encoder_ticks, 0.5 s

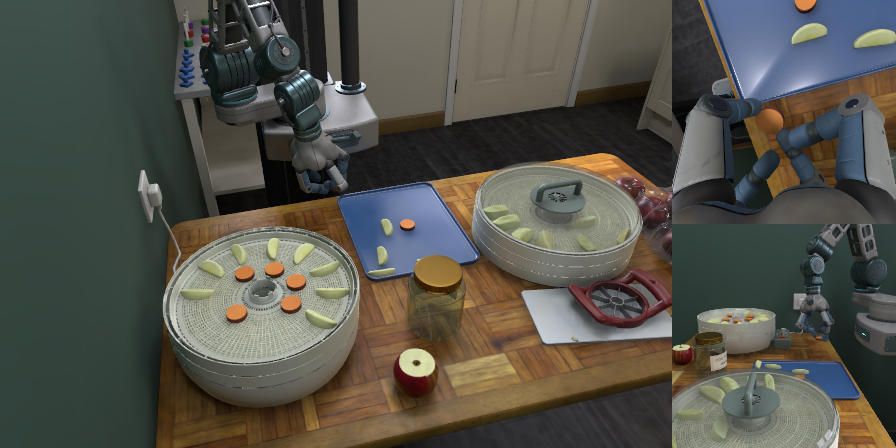R joints 75 -99 16 133 -13 31 91, 332 16 97, -9 17 -98, 50 -85 -20, 32, tips 0 -51 157, 21 0 125, 0 -1 149, -21 0 125. Torso joints 584. Base. Camera 1352 -114 772, -79 12 -60, 18 98 -5
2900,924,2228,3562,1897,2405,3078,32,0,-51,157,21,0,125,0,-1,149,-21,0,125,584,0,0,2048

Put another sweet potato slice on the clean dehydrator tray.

2913,1133,2243,3416,1906,2609,2718,16,0,-49,157,20,0,124,0,-3,147,-20,0,124,584,0,0,2048
